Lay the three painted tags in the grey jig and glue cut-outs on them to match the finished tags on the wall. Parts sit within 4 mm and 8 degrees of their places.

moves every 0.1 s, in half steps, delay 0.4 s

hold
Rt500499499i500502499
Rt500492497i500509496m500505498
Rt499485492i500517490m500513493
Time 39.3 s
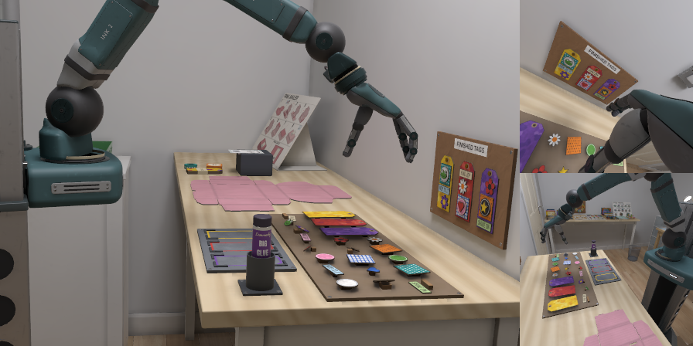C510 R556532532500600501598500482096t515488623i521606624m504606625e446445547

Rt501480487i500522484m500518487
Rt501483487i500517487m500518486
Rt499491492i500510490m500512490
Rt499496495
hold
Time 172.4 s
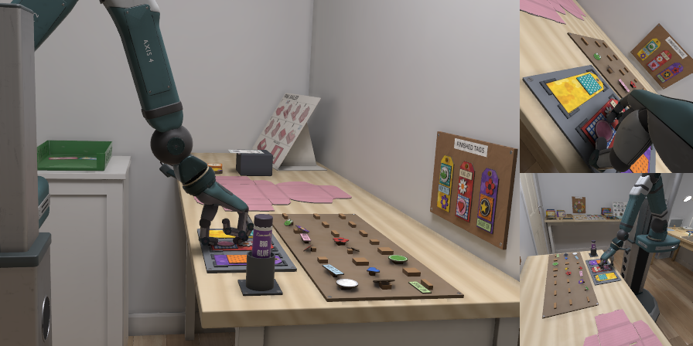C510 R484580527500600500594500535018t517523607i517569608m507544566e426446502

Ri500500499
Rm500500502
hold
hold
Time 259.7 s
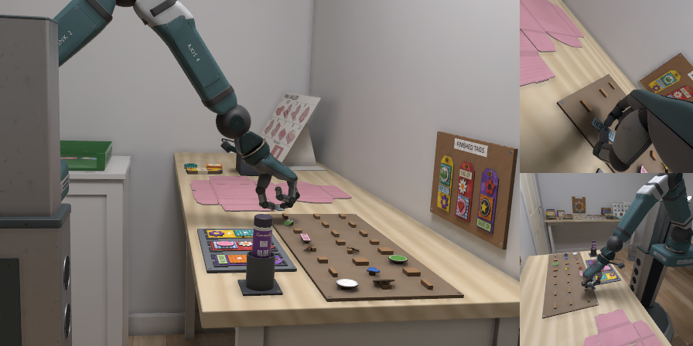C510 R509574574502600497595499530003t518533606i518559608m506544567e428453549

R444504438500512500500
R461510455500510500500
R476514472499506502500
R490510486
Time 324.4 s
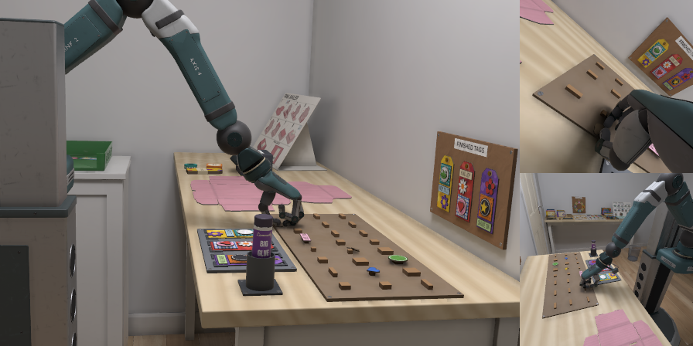C510 R513582569500600503600500505000t518537604i519556607m507544566e432458558

R501494496
R501488498500500500500t499489502i498509500
R500482500t499489501
R500480500t500493500i499507500
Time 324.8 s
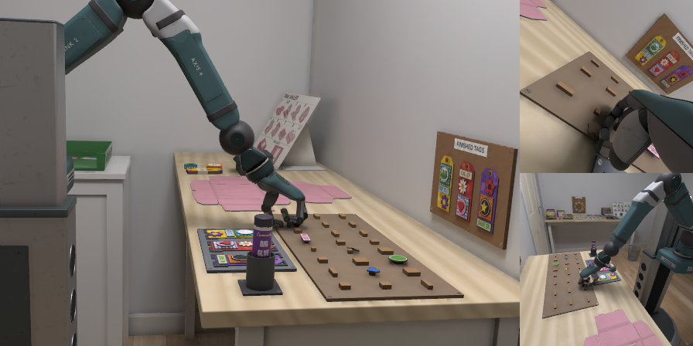C510 R515582566500600503600500503000t518536606i519558608m507543574e433459556

R500482500t500499498
R500486500
R500492500
hold
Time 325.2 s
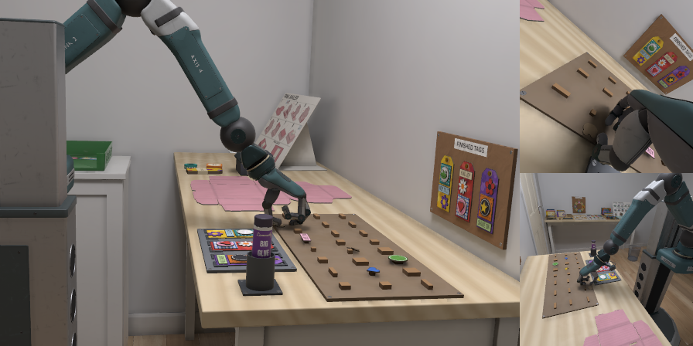C510 R515579566500600503600500503011t517528608i518565608m507543574e432457556

hold
R487498506499498504500t499494500i499506500
R472496511497496507500t498488505i498515505
R460494515496494509500t497489506i498514506
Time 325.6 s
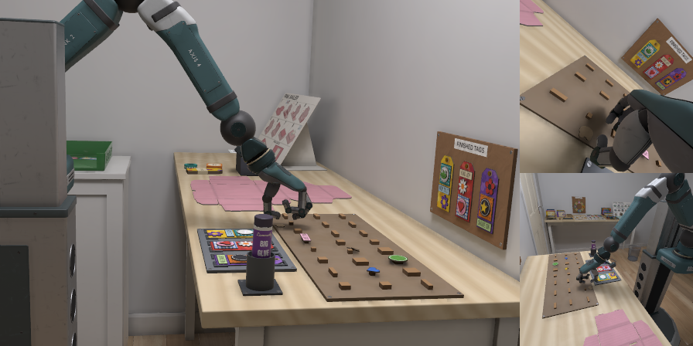C510 R515576566500600502600500503013t517527606i517567608m507543574e430456556

R455494517496492511500t498490505i499509504
R462502516496492511500
R474508512497494507500t499497501
R487512506t500499500
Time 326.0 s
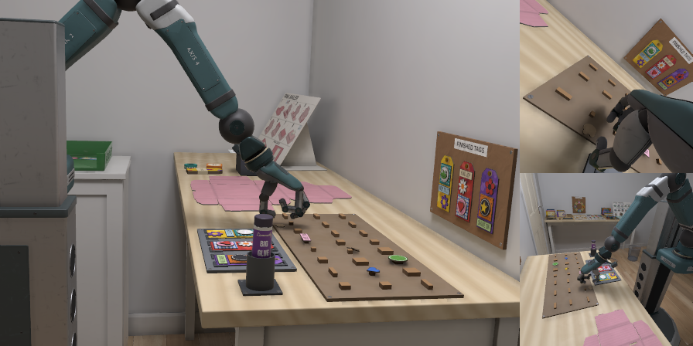C510 R512576567497600502600503505022t517521607i516573609m507543574e429454556

R497510503t501500500
R500510500
R500510500
R500510500
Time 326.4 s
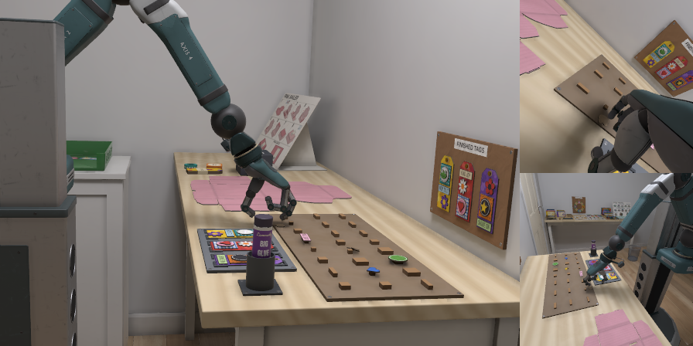C510 R504576569490600499599510510036t514512612i515582613m507543574e426452558

R499508502
R498506510499498502500
R497504518499496502500
R497504525499496502500i500501501
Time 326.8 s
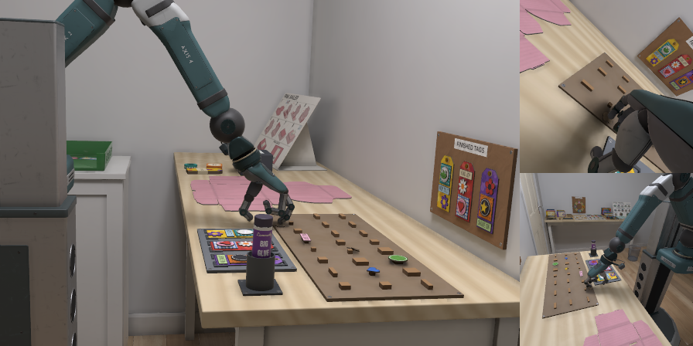C510 R503579570490599499599510510036t515512612i515582613m507543574e427453558

R498504527499494502500
R505504527499494502500
R510504525i500502502
R516504521500496500500
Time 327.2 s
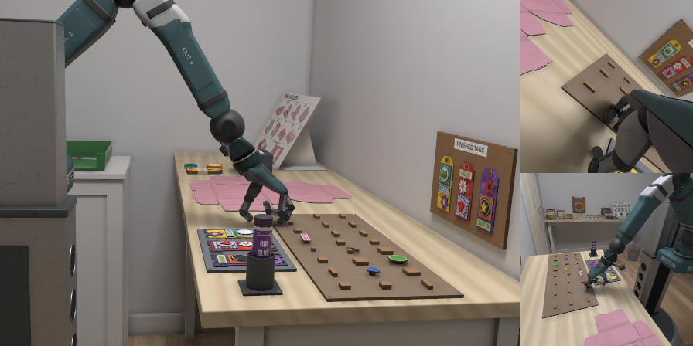C510 R503579572490600499599510512036t515512612i515581612m507543574e427453559

R519504518
R523506513i500503501
R524506509
R524506511499498502500i500504501
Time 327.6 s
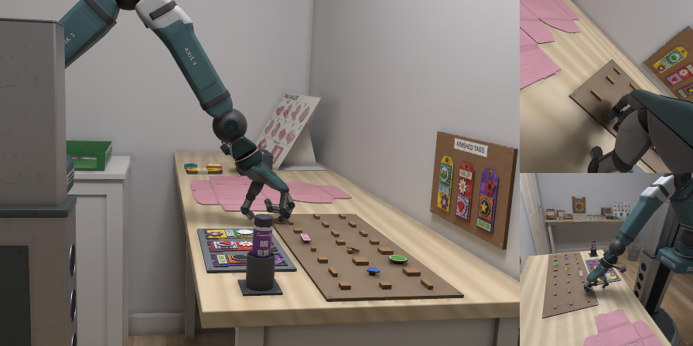C510 R504579577490599499598510515035t515512612i515581613m507543574e428454561

R523506513i499504501
R519506518499498502500i499504501
R511506521499496502500
R504506523499496502500
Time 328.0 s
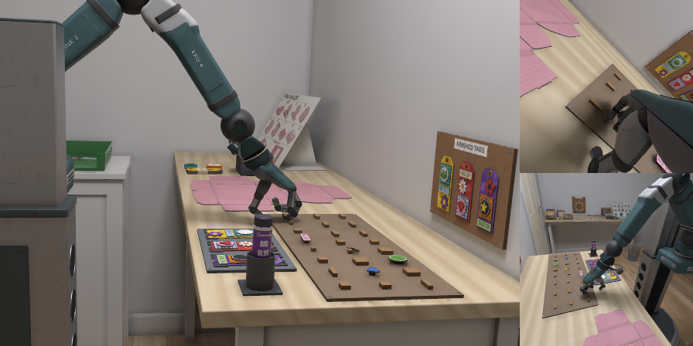C510 R509579580491600498598509517035t515512612i515581613m507543574e430456562

R500506523499496502500i500503501
R499506515
R498506506
hold
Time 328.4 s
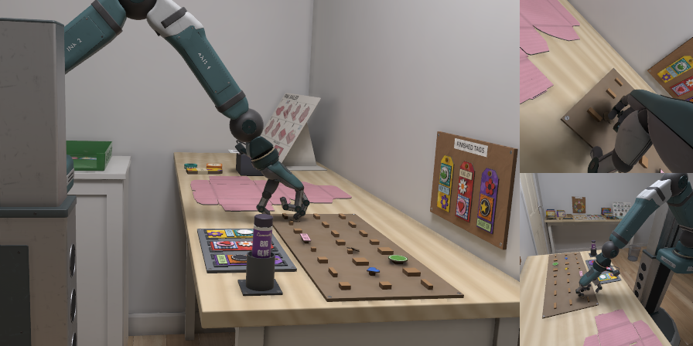C510 R513579583491600498598510519036t515512612i515582613m507543574e432459564

hold
R495506509499498502500i501501501
R492506514
R490504515499496502500
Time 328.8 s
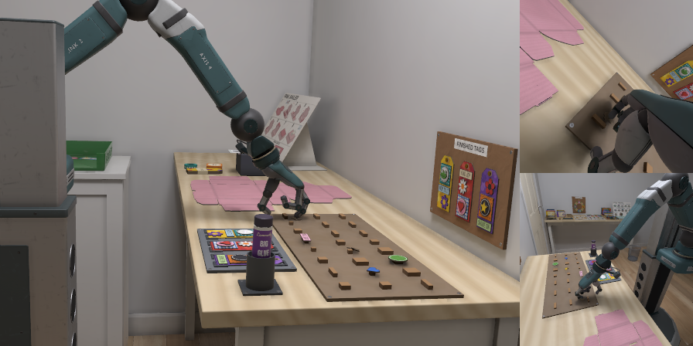C510 R513579586491600498597509521037t516512612i515583613m507543574e432459565

R487504512
R484504509499498502500i500500501
R483504504
R489504502i500499501
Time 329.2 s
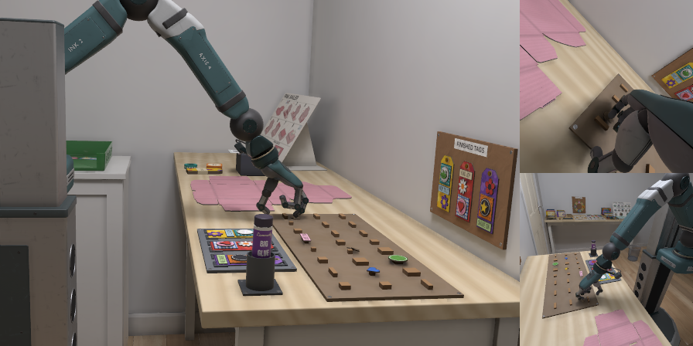C510 R513579588491600498597509522037t516512612i515584613m507543574e432459566

hold
R497500501
R497492501t500504495
R502486501t500505494
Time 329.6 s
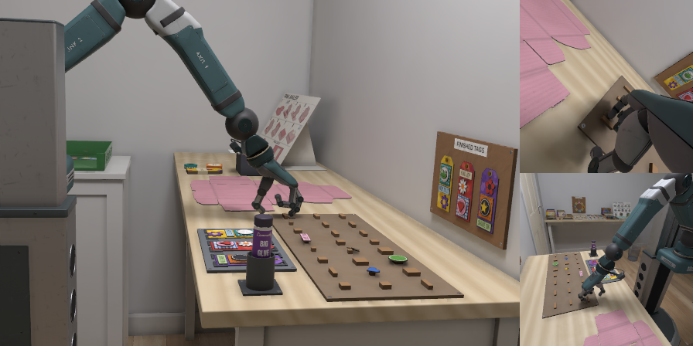C510 R510579589491600498597509523037t516512612i515584614m507543574e431458566

R508486501501500498500
R517494500500500494500t501503498
R521504501501500492500t500501500i500497499
R521508501501500492500t500502500i500495498m500500497
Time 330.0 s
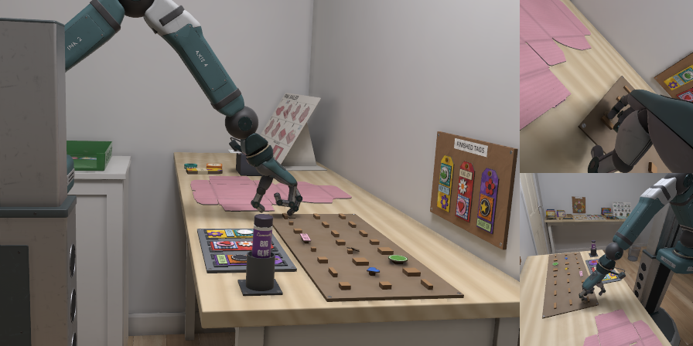C510 R510578590490599498597510523034t516514610i515583614m507543574e430457566

R521510501503502493500i501496493m499500500
R522508500503502493500t501502500i501497494m500500501
R519508501501500492500i501498496
Rt501500500i499501500
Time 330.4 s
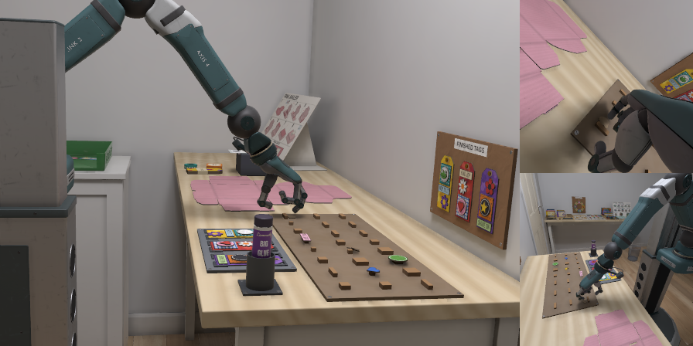C510 R513577590495600499597506523030t516517607i515581614m507543574e430458566

Rt500502499i500498499m500500499
Rt500500499i500499500m499500500
Rt500501499i501497499m500500499
Rt500502499i501496499m500500497
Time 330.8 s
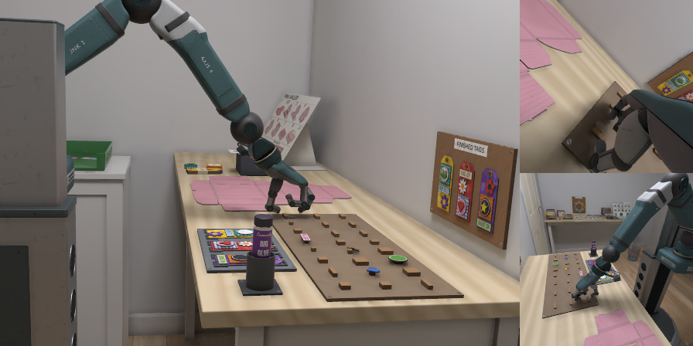C510 R518579590500600500597500523026t516519607i516577608m506543574e433460567

R500506504t500499500i499500500m500500501
R499512508i500500501m500500501
R499514508500500500500t500498501
R499512504
R497510501
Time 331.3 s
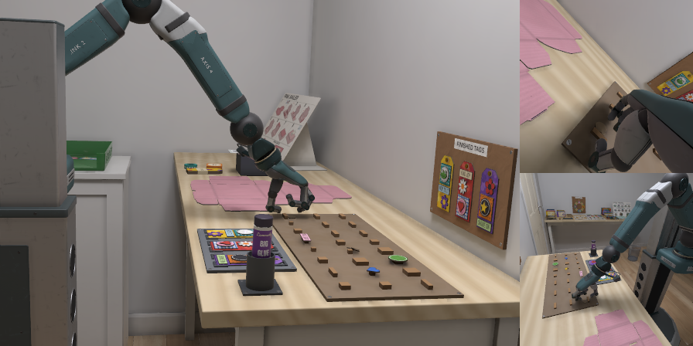C510 R518579590500600500597500523022t517521606i517574607m506543572e433460567

hold
R496504500
hold
R494502498
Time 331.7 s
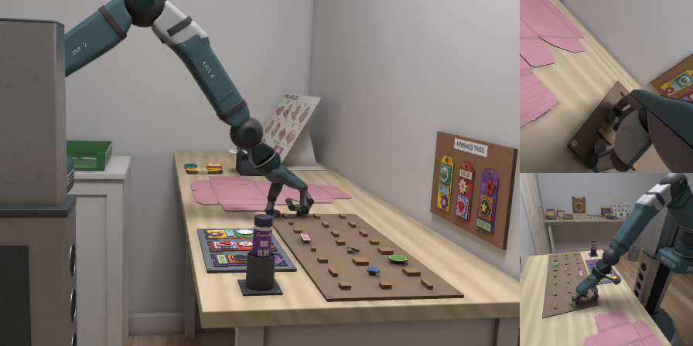C510 R518582591500600500597500523025t517519606i517574608m506543574e434462567

R494502498
R497502497i499500500
R498502495
R498502495
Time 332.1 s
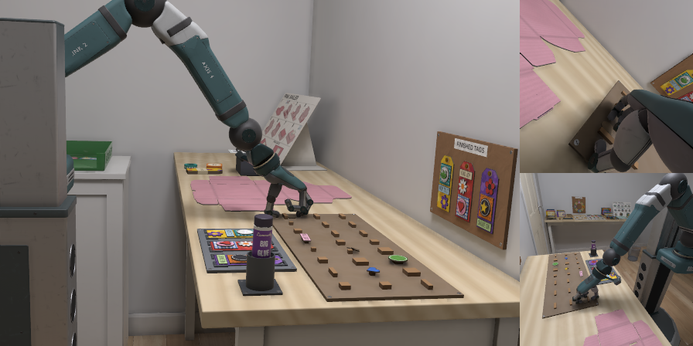C510 R517582591500600500597499523025t517519606i517575607m506543574e434462567

R500502494
R500502494
R500502496
R499502497
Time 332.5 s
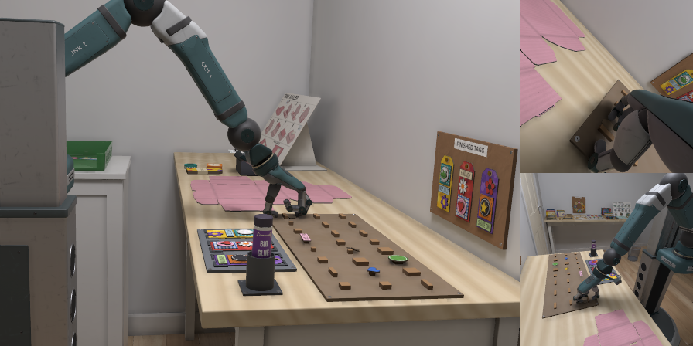C510 R516582591500600500597500523025t517519606i516575607m506543574e434462567

R499502497
hold
hold
Ri499500501
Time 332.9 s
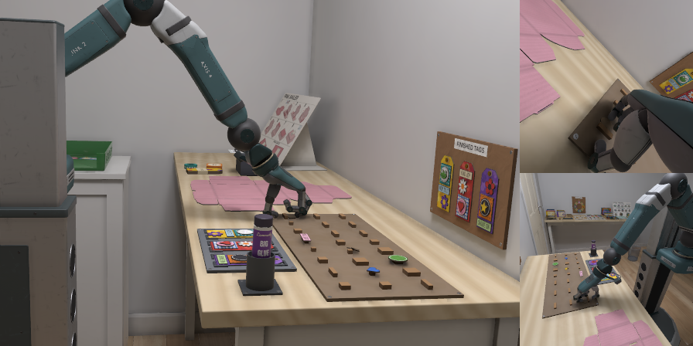C510 R516582590500600500597500523025t517519606i516574607m506543574e434461567

R498502499
hold
R496502499
hold
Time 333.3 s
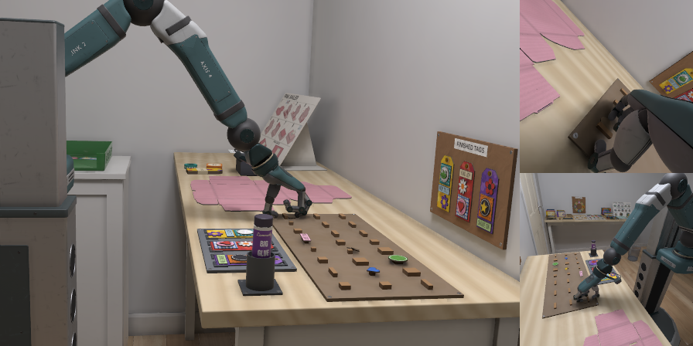C510 R516582590500600500597500523025t517519606i516574607m506543574e434461567

hold
hold
R498500499
R498498499
R500496500i500499500
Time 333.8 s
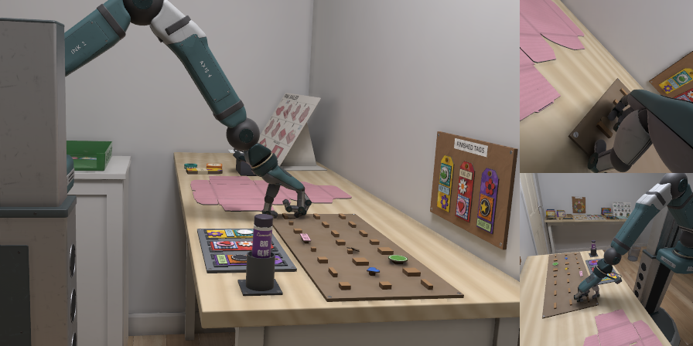C510 R516582590501600500597499523025t517519606i516575608m506543574e434461567

R500494500
R500492500
R498492499
R498492499
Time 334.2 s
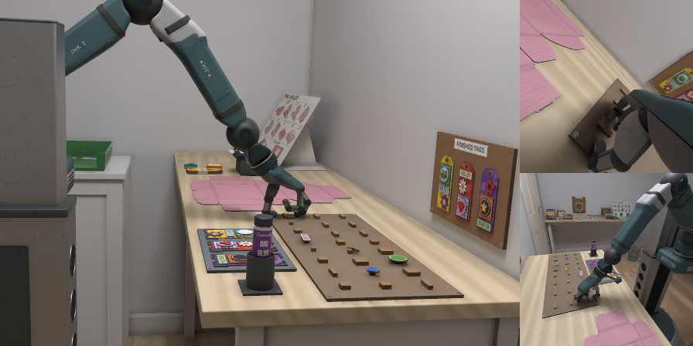C510 R516582589500600500597500523025t517519606i516575608m506543574e434461567

R498494499
R496494500
R494494500
hold
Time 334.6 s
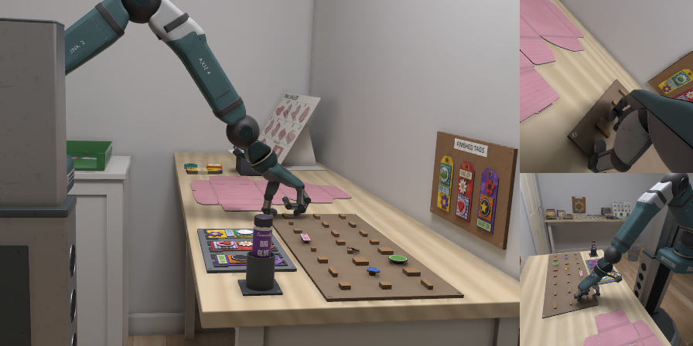C510 R516580589500600500597500523024t517519606i516574608m506543574e433460566

hold
hold
R509500504499500502500
R515500506500500504500
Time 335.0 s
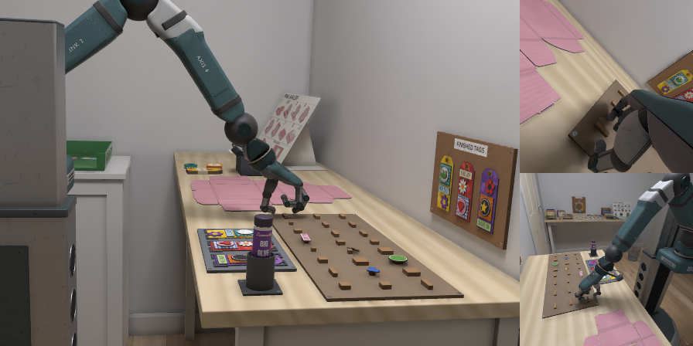C510 R515579589500600500597500523024t517519606i516574608m506543574e432459566

R515506506
R510512502
R504512500500500500500
R502512501
R500510500
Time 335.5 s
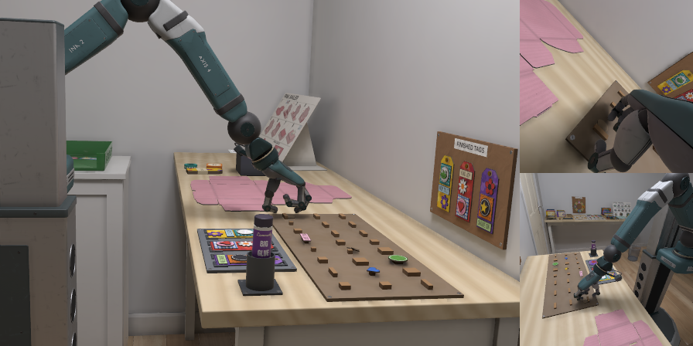C510 R516579590499600500597501523024t517519606i516574608m506543574e433460567

R498506499
R494504498
R492504499
R490504498
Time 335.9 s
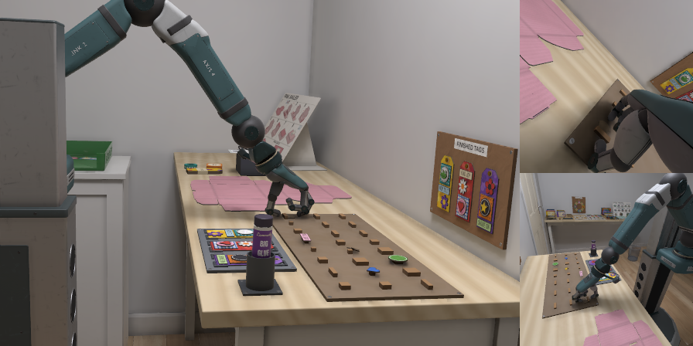C510 R518581590498600500597502523024t517519606i516574608m506543574e434462567

R490504498
R490504498
R490504498
hold
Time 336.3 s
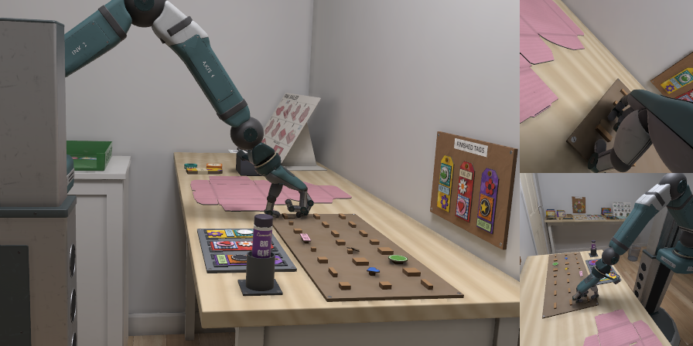C510 R517582590499600500597501523025t517519606i516574607m506543574e434462567

hold
R496504499i500499500
hold
hold
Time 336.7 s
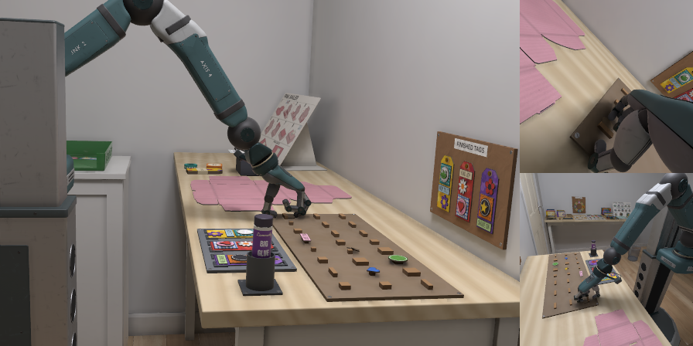C510 R516582590499600500597501523025t517519606i516575608m506543574e434461567

R496502499i500498500
R496500499
R498498499
R498496499i501497500
R498494499
R498494499i501496499
R496494499i500496499
R496494499
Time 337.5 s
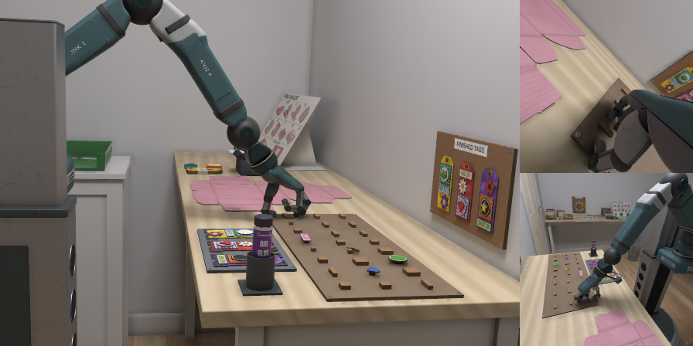C510 R515581590498600500597502523025t517519606i516576608m506543574e433461567

R496494499i500496499
R496496499
Ri501496499
hold
